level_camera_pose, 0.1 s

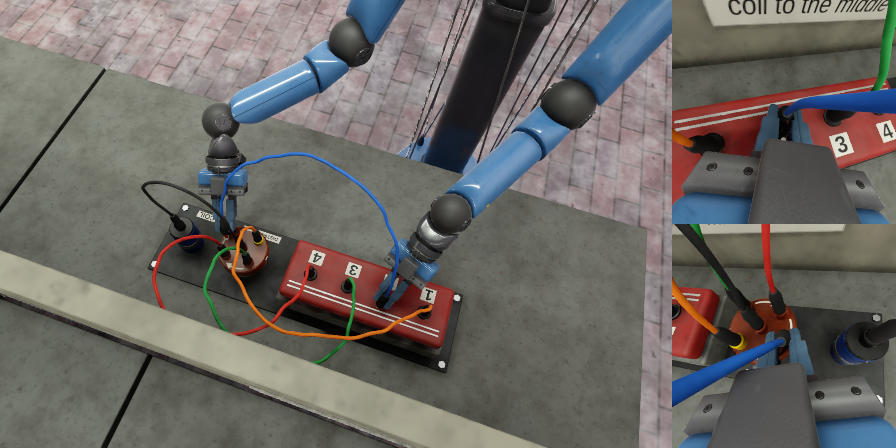R -218 871 387, -2 67 -75, -100 1 3, 17. L 126 872 226, -50 65 -57, -76 -2 65, 17. Base. Camera 1007, 3 91 41, 100 -3 0
R445718347498567425400501503017 L531718307450565443424498565017 B500500500

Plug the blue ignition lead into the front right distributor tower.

R446719347499567426400501503000 L531718306450566444424498565000 B499500500
